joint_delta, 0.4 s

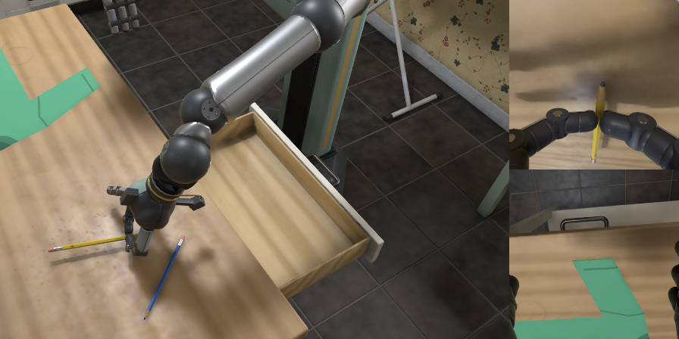R joints 137 -15 -133 55 -78 67 58, 577 36 1033, 0 0 -100, 0 100 0, 126, tips 0 -75 145, 23 74 147, 0 74 147, -23 74 147. L joints -64 143 28 43 -30 52 17, 763 489 879, 39 -23 -89, 33 94 -10, 1, tips 0 14 129, 23 -93 137, 0 -5 131, -23 -93 137. Torso joints 549. Camera 936 1043 1709, -42 -52 -75, -83 55 8

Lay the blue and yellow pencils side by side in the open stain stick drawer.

R500500500500500499500500 L506503496497497508500499t500497499i500498498m500503498r500500499
